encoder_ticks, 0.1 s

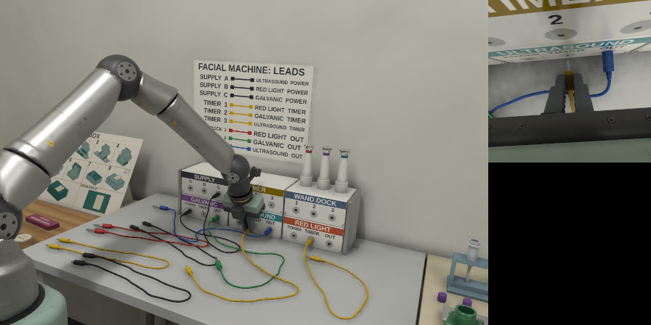R joints -5 48 -30 94 67 32 -73, 679 -143 35, 45 4 -89, 10 -100 0, 10. Torso joints 526. Base. Camera -272 -705 509, 82 51 -25, 53 -84 4
1994,2591,1711,3118,2810,2408,1222,10,526,0,0,2048

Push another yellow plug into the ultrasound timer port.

1991,2603,1707,3097,2802,2415,1240,0,526,0,0,2048
